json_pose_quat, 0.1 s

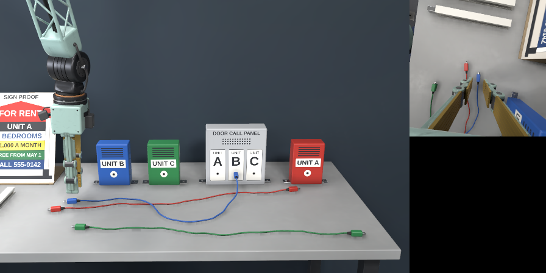R 584 227 68, -3 4 -100, 80 60 0, 34. Base. Camera -195 -757 584, 79 53 -30, 56 -83 0
{"arm": {"position": [0.584, 0.227, 0.068], "rotation": [0.022, -0.447, -0.894, -0.012], "gripper": 0.034}, "base": [0.000, 0.000, 0.000]}

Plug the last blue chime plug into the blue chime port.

{"arm": {"position": [0.585, 0.227, 0.056], "rotation": [0.023, -0.431, -0.902, -0.012]}}
